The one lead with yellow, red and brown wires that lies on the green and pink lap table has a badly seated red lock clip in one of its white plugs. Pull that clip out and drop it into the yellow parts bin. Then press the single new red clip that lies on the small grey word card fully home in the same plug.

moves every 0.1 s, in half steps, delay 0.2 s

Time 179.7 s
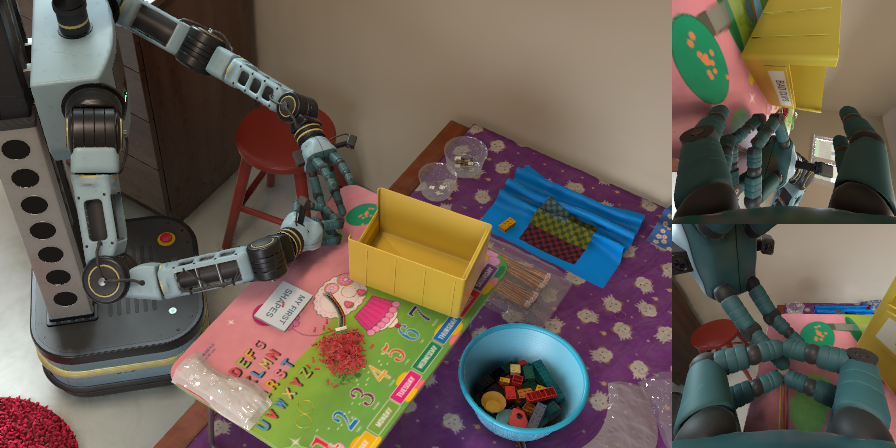C549 R497879590551531580584500446000t519493608i519506608m481508609r481491609e394874547 L502865589536527411511404475112t519566631i519434631m481434631r481566631e427853691

Lm500473483
Rt500502498i500496497m500494502r500506502
hold
Rt500502499
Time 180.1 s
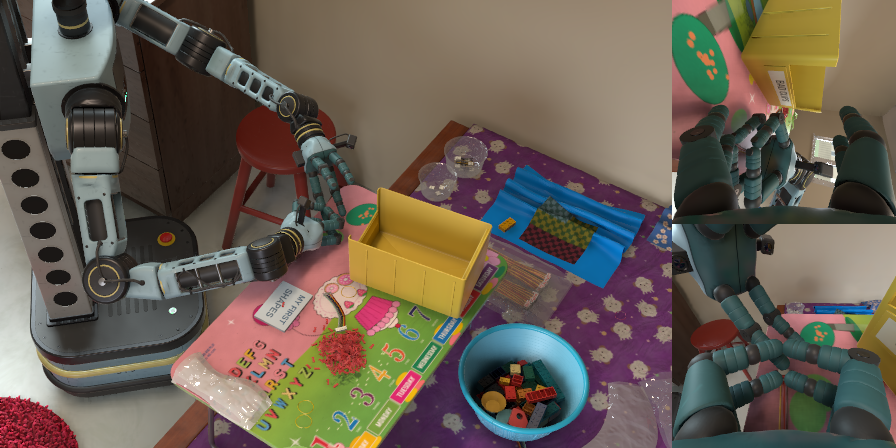C549 R497879590551531580584500446000t519492608i519506608m481508610r481491610e394874547 L502865589536527411511404475112t519566631i519434631m481434631r481566631e427853691

Ri500497498m500494499r500506499
Rr500507497
R503502506m500494497 Lm500473483
hold
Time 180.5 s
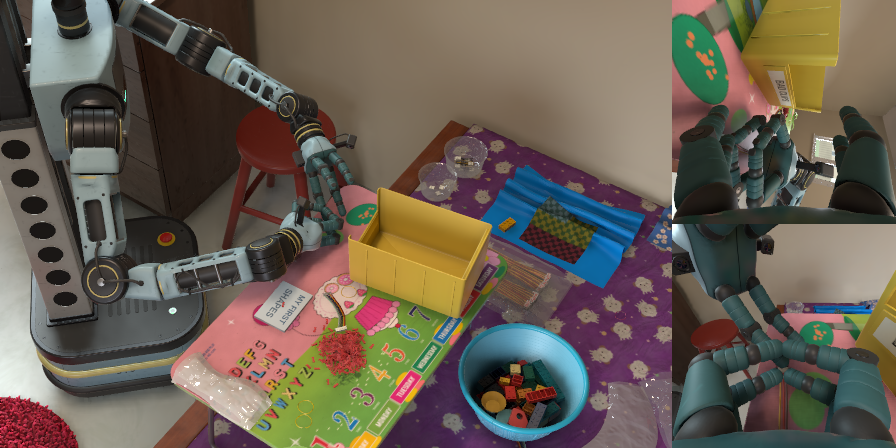C549 R497878590551531580584500446000t519493608i519505607m481507613r481491613e393874546 L502865589536527411511404475112t519566631i519434631m481434631r481566631e427853691

hold
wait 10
R499492501
R497482497
R497482497
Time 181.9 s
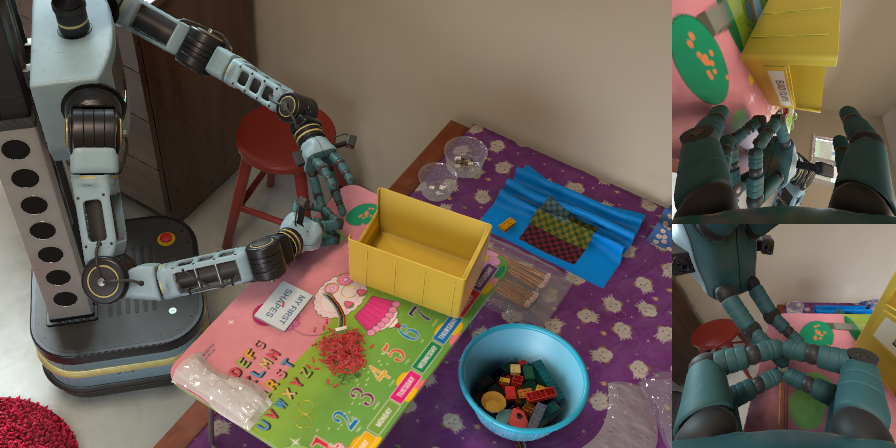C549 R497878590551531580584500446000t519493608i519505607m481507613r481491613e393874546 L502865589537527411511404475112t519566631i519434631m481434631r481566631e427853691

hold
Lm500473484
L500512503
hold
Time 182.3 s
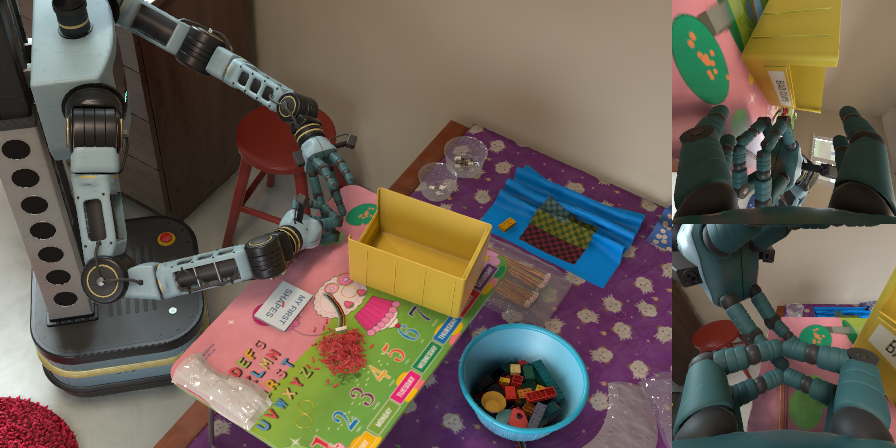C549 R496876589551531580584500446000t519493608i519505607m481506613r481494613e393874546 L502865589536527411511404475112t519566631i519434631m481434631r481566631e427853691

Rt500495501i500507502m500506496r500495496 L500512503
Rt500493501i500509502m500509496r500492496
Rt500493501
Rr500495499
